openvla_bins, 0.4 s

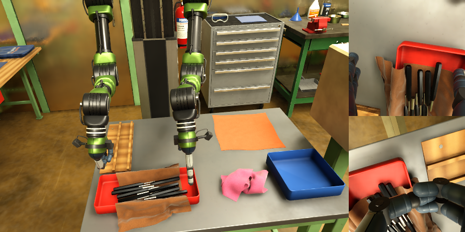R -239 179 897, 4 76 65, 7 -65 75, 0, tips 0 26 123, 12 15 117, -12 16 117. L 43 163 899, 2 77 64, 14 63 -76, 126, tips 0 78 145, 12 -76 147, -12 -76 147. Base. Camera 1560, -4 -84 -54

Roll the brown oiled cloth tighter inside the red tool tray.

128 128 128 128 128 128 128 128 90 137 128 155 155 128 155 157 128 128 128 128 128 128 255 128 126 129 128 128 127 128 130 128 128 128 128
